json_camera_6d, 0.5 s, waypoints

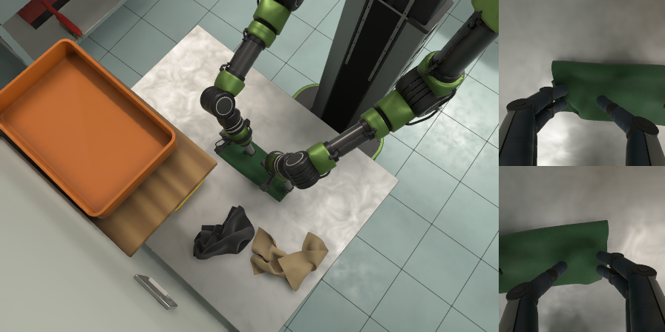R -34 -64 1364, -2 27 96, -75 -64 17, 42, tips 0 -30 146, 12 29 147, -12 28 147. L 89 38 1333, 4 32 95, -75 -62 24, 42, tips 0 30 145, 12 -29 146, -12 -29 146. Base. Camera 2141, 0 -28 -96
{"right": {"position": [-0.034, -0.064, 1.364], "rotation": [-0.660, 0.720, -0.212, -0.751, -0.639, 0.167], "gripper": 0.042, "thumb": [0.000, -0.030, 0.146], "index": [0.012, 0.029, 0.147], "middle": [-0.012, 0.028, 0.147]}, "left": {"position": [0.089, 0.038, 1.333], "rotation": [-0.660, 0.720, -0.213, -0.750, -0.616, 0.241], "gripper": 0.042, "thumb": [0.000, 0.030, 0.145], "index": [0.012, -0.029, 0.146], "middle": [-0.012, -0.029, 0.146]}, "base": [0.000, 0.000, 0.000]}

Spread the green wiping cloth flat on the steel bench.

{"right": {"position": [-0.034, -0.061, 1.376], "rotation": [-0.660, 0.721, -0.212, -0.751, -0.638, 0.167], "gripper": 0.042, "thumb": [0.000, -0.030, 0.146], "index": [0.012, 0.029, 0.147], "middle": [-0.012, 0.029, 0.147]}, "left": {"position": [0.090, 0.040, 1.345], "rotation": [-0.660, 0.720, -0.214, -0.750, -0.617, 0.239], "gripper": 0.043, "thumb": [0.000, 0.031, 0.145], "index": [0.012, -0.029, 0.146], "middle": [-0.012, -0.029, 0.146]}, "base": [0.000, 0.000, 0.000]}
